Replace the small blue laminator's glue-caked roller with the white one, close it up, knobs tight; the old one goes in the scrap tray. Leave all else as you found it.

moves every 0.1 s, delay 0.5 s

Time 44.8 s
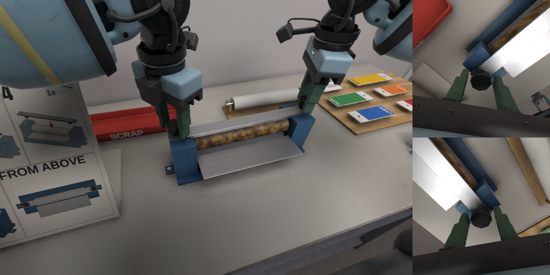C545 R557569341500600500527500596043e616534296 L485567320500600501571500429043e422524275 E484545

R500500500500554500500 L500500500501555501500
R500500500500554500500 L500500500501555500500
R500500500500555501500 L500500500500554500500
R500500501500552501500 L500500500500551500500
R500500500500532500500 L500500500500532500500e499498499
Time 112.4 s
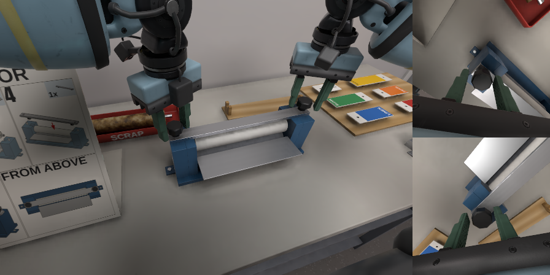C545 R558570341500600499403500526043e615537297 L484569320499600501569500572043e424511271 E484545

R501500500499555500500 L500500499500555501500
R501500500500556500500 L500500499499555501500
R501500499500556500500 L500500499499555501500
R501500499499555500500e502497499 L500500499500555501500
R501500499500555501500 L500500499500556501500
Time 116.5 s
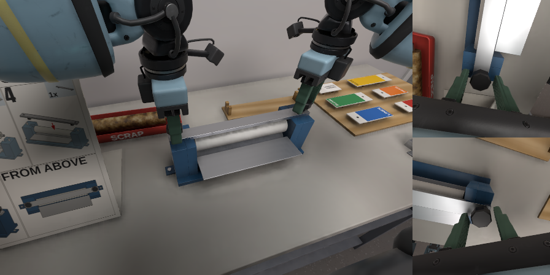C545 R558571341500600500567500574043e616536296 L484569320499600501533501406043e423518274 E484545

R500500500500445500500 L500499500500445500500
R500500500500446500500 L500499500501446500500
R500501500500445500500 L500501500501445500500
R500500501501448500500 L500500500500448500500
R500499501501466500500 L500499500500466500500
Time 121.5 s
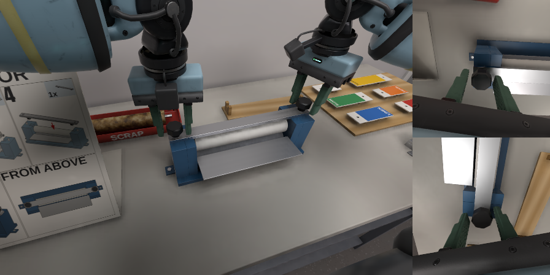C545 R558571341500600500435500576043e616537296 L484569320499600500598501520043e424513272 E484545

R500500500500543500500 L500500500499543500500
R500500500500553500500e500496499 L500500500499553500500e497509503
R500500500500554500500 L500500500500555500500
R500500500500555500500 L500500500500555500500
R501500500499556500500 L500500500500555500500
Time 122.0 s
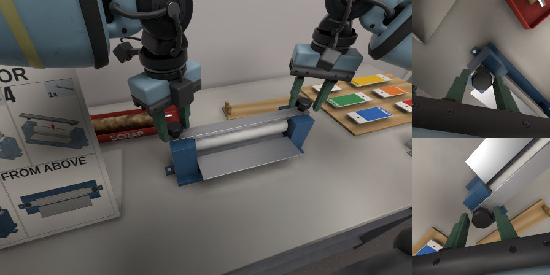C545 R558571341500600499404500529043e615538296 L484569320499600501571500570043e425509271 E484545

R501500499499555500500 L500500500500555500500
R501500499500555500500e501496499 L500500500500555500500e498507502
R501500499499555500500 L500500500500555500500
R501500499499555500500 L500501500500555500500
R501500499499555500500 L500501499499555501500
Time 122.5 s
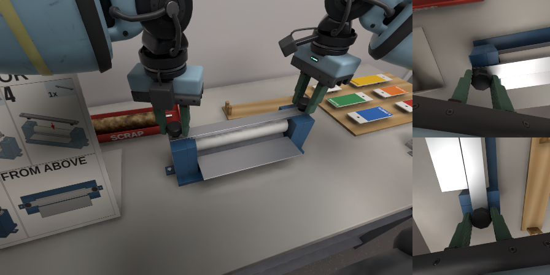C545 R557571341500600500473500596032e616537296 L485569320499600501597501478032e424514272 E484545

R501500499499555501500e501496498 L500501499499555501500
R501500499499555501500 L500501499499555500500
R501500499499555501500 L500501499499556500500e500506502
R501500499500555501500 L500501499499555501500
R501500499500556501500 L500501499499555501500
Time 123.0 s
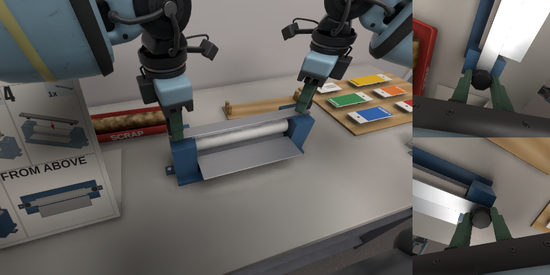C545 R557571341500600500569500572032e616536296 L484569320499600501530501405032e422519274 E484545

R501500499500555501500 L500501499499555501500
R500500499500552501500 L500501499499553501500
R500500499500534501500e502498498 L500501499499534501500
R500500499500513501500 L500501499500512501500
hold
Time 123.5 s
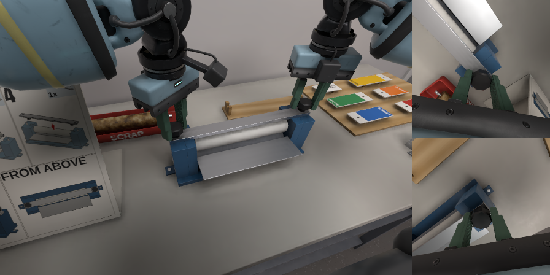C545 R558571341501600500597499476032e616535296 L484569320500600501432501426032e422523275 E484545

hold
R500500500500500500500 L500500500500500500500
hold
hold
hold
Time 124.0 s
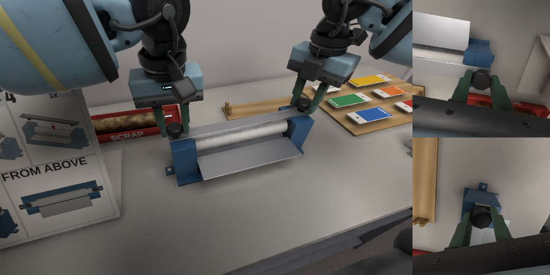C545 R558571341501600499565499424032e616534296 L484569321500600501402500479032e422526276 E484545

R500500499500477501511 L500500499500478501511
R500500499500455501500 L500500499500455501500
R500499500500447501500 L500500499500447500500
R500500500500446500500 L500500500500446500500
R500500500501445500500e500500499 L500500500500446500500
R500500500501445500500 L500500500500445500500
R500500500500445500500 L500500500501445500500
R500500500500445500500 L500500500501445500500e500490497
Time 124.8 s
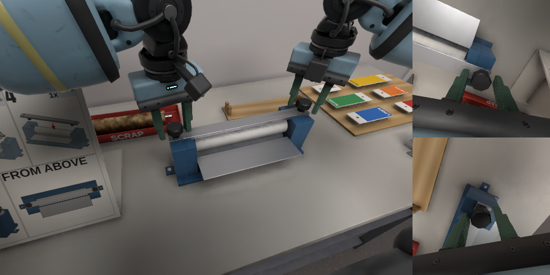C545 R557571341500600499586500449043e616535296 L484570320499600501414500449043e422525276 E484545

R500500500500445500500 L500500500501445499500
R500500500500445500500e500499501 L500500500501445500500
R500500500500445500500 L500500500500445500500
R500500500501446500500 L500500500500445499500
R500501500500445500500 L500500500500445500500
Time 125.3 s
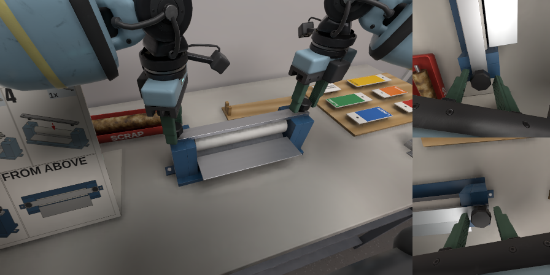C545 R558571341500600499588500548043e616536296 L484570320499600501500501400043e422523275 E484545

R500500500500445500500e501498500 L500499500500445500500
R500500500500445500500 L501500500501446500500
R500499500501445500500 L500500500501445500500
R500500500500445500500 L500500500500445500500e503487495
R500500500500447500500 L500500500500447500500
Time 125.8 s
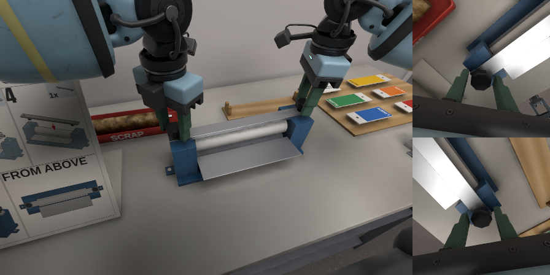C545 R557571341500600500502500600043e616537296 L484570320499600501587501450043e423518274 E484545

R500500500500466500500 L500500500500466500500
R500500500500490500479 L500500500500490500479
R500500500500519500500 L499500500500519500500
R500500500500543500500 L500500500500543500500
R501500500500554499500e500496500 L500501499499553500500
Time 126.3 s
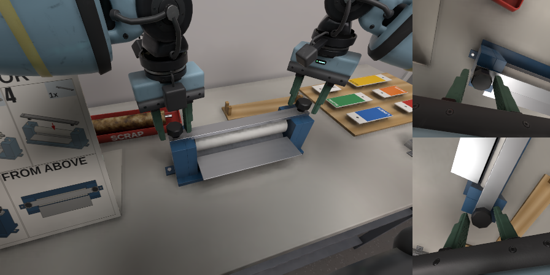C545 R558571341500600499414500552043e615538296 L484570320499600501587501550043e424513272 E484545

R501500500500556500500 L500501500499555500500
R501500500500555500500 L500501500499556500500
R501500500499555500500 L500501500500556500500
R501500499499555500500e501497500 L500501500500555501500
R501500499499555500500 L500501500500555501500
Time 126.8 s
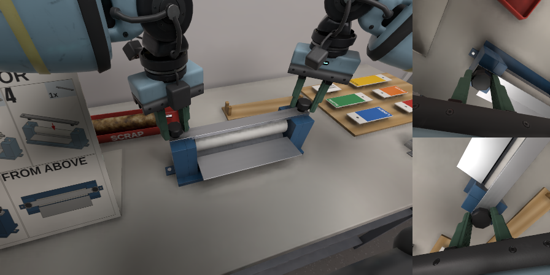C545 R557571341499600499415500553032e615538297 L485570320499600501587500549032e424513272 E484545

R501500499499556500500 L500501500500555501500
R501500499499555500500 L500501500500555501500e500506502
R501500499499555500500 L500501499500555501500
R501500499499555501500e501497500 L500501499500555501500
R501500499499555501500 L500501499500555501500
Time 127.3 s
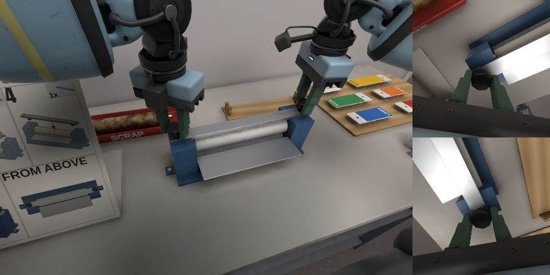C545 R557571341500600500503500600032e616537296 L484570320499600501586501449032e423519274 E484545

R501500499499555501500 L500501499500555501500
R501500499499555501500 L500501499500555501500
R501500499500555501500e502496498 L500501499500555501500e500505501
R500500499500555501500 L500501499500555501500
R500500499500552501500 L500501499500553501500
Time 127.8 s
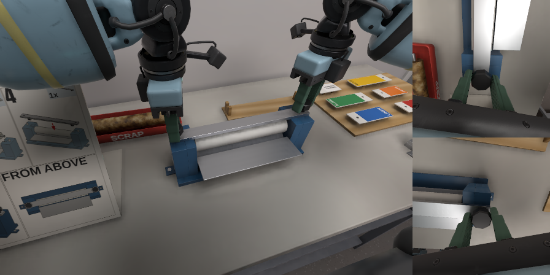C545 R557571341501600500588500547032e616536296 L484570321500600501498501400032e422523275 E484545

R500500499500534501500 L500501499500534501500
R500500499500513501500 L500501499500512501500
hold
hold
R500500499500481501511 L500501499500481501511
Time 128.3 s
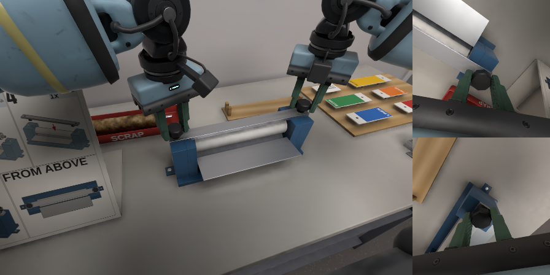C545 R557572341501600500585499447032e615535296 L484570321500600501413500451032e422527276 E484545

R500500499500462501500 L500501499500461501500
R500500499500455501500e501500499 L500501499500454501500e502498500
R500500500500454500500 L500500500500454500500e500493498
R500499501501454500500 L500500500500454500500
R500499500501458500500 L500498500501458500500
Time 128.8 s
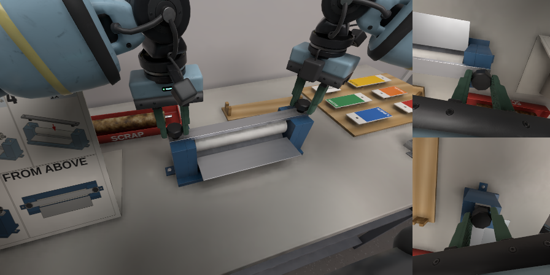C545 R557572341501600499565499424032e615535296 L484570321500600501402500479032e422528276 E484545

R500501500500474500500 L501500499500474500500
R500500500500494500479 L500500500500494500479
R500500500500518500500 L499500501500518500500
R500500500500537500500 L499500500500537500500
R500500500500545500500 L499500499500545500500
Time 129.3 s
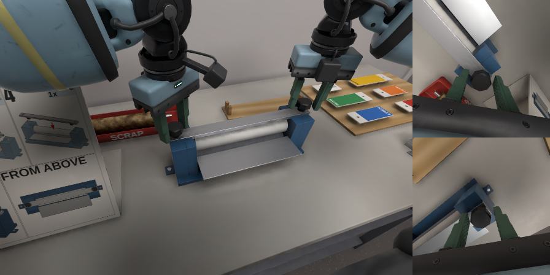C545 R558571341500600500600500494043e616535296 L484570320499600501447500415043e422524275 E484545

R501500500500546500500e501495498 L499500499499546500500
R501500500500547500500 L499500500499546501500
R501500500500545500500 L499500500500543501500
R501500500500529500500 L499500500500527501500
hold
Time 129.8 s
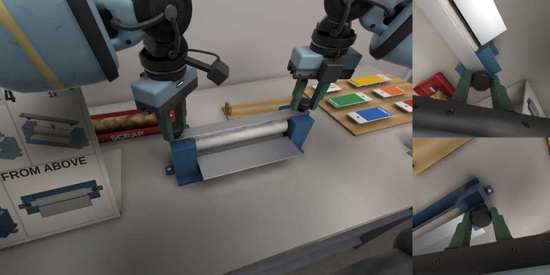C545 R557571341500600500599500490032e616536296 L485570320499600501443501418032e422525275 E484545

hold
hold
L500500500500477501511
L500500500500454501500e501492498
L500500500500445500500
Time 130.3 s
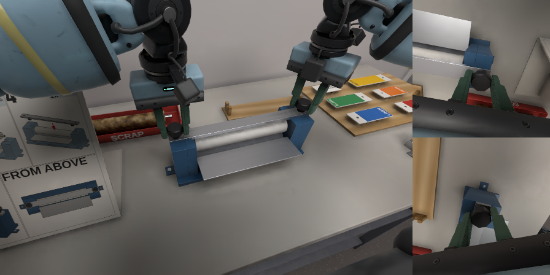C545 R557571341500600500567500426033e616535296 L485570320500600501402500478032e422527276 E484545

L500500499500445500500
L500500500500445500500
L501499500501449500500
L501499499500468500500
L500499499500493500479
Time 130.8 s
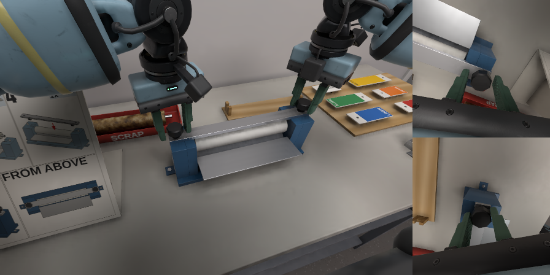C545 R557571341500600500566500425032e616535296 L484570321499600501415500448043e422526276 E484545

L500499500500522500500
L500500500500544500500
L500500498499554500500
L500500498499556501500e501503501
L500500498499556501500
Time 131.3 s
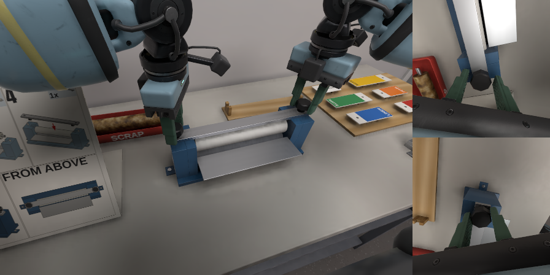C545 R557571341500600500566500425032e616535296 L484570320499600501488500401043e422524275 E484545

L500500498499553501500
L500500498499534500500
hold
hold
hold
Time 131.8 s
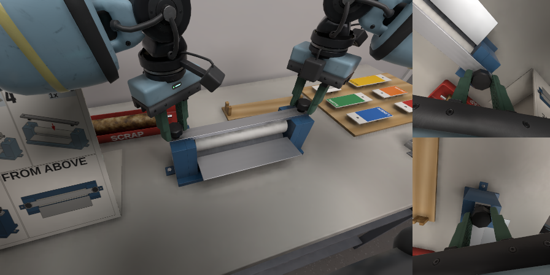C545 R557571341500600500566500424032e616535296 L484570321499600501424500435032e422525275 E484545

R500500500500500500500
hold
hold
hold
hold
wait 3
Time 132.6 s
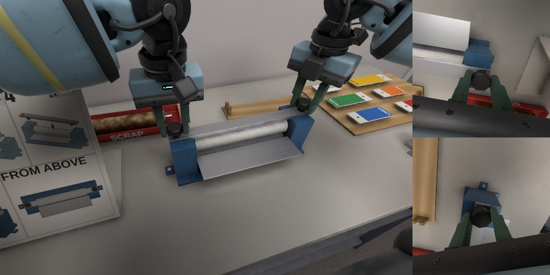C545 R557571341500600500565500424032e616535296 L484569320500600501402500478032e422527276 E484545

R500500500500500500520 L500500499500501501520
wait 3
R500498500 L500498500
R501488500 L500489500
R502478499 L500478498500499499500
R506469495503495499500 L499469491502495498500
R511466491505490497500e508484490 L499466485505491497500
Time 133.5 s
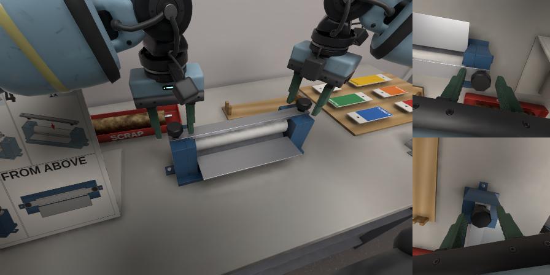C545 R557571341500600500565500424052e616535296 L484569320499600501402499479052e422526276 E484545

R515473487507487496500e512484486 L499473479506488496500
R517483486508486496500e517493483 L498483476507485494500
R517488487508485496500 L497488475507484494500
R517488487508485496500 L497489475507485494500
R517488486508485497500 L498489476507485494500
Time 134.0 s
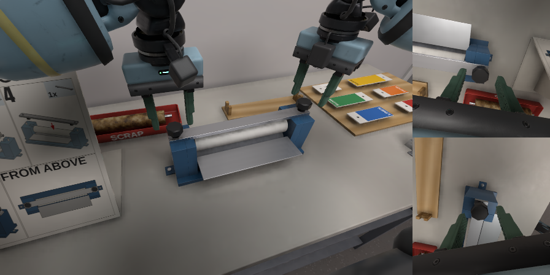C545 R559562340500600501568501426052e616532295 L484561318500600502403501476052e421522274 E484545

R517489486508485497500 L498489476506485495500
R516489486508485496500 L498489476506485495500
R514490488507487496500 L497490478506487495500
R510492491505490498500 L497492484504490496500
R507495494503493499500 L499495490503493497500
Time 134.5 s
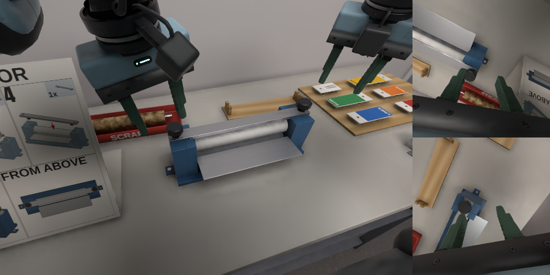C545 R567552333505598517585505448052e624528287 L483550306508598517413515452052e409516268 E484545

R504498498501497499500 L500498495
hold
R499500500
hold
hold
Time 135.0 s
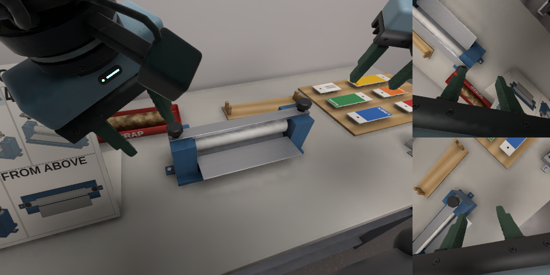C545 R575546326504595532596505472052e632531278 L482545294511594531430530435052e402511262 E484545

hold
hold
hold
hold
hold
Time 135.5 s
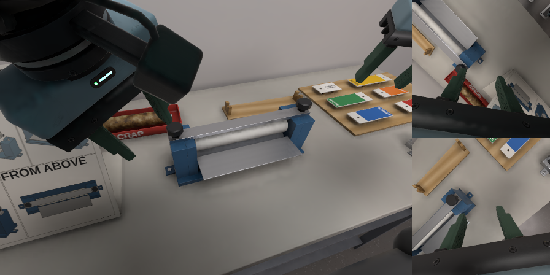C545 R576545325504594533597505475052e632531276 L482544293512594532432531433052e401511261 E484545

hold
hold
hold
hold
hold
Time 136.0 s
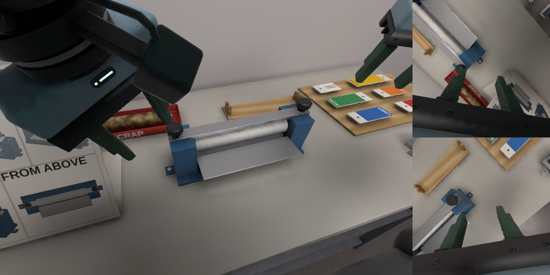C545 R576545325504594532597505475052e632531276 L482544293512594532432531433052e401511261 E484545

hold
hold
hold
hold
hold
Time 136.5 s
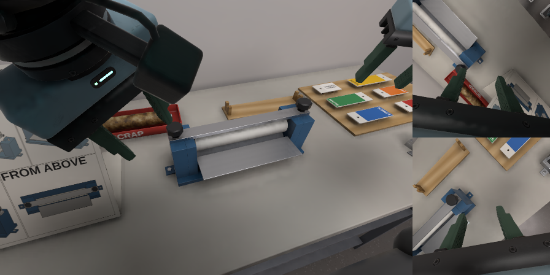C545 R576545325504594532597505475052e632531276 L482544293512594532432531433052e401511261 E484545

done
